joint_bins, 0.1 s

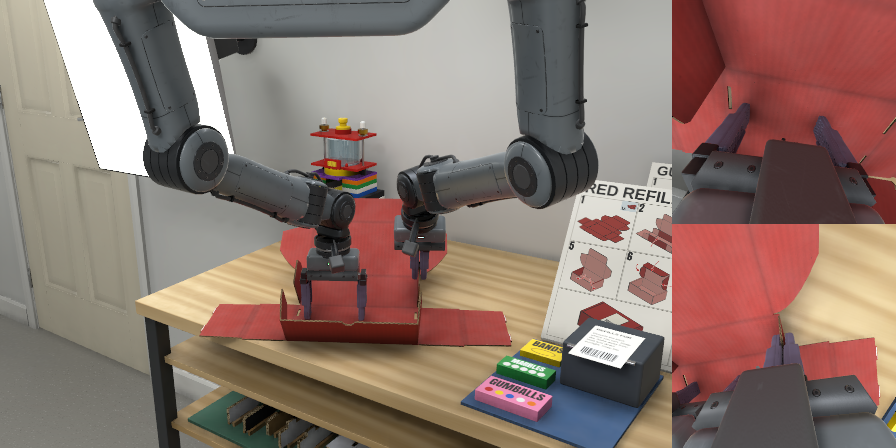R joints 3 11 -32 81 2 -60 33, 470 -137 74, 37 -1 -93, -3 -100 0, 6. L joints 9 -4 -33 60 -4 -69 35, 398 26 15, 1 0 -100, -2 -100 0, 93. Torso joints 685. Base. Camera -852 -106 588, 95 10 -30, 9 -100 -2

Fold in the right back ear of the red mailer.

124 135 114 132 149 143 126 0 128 128 128 128 128 128 128 254 128 128 128 128
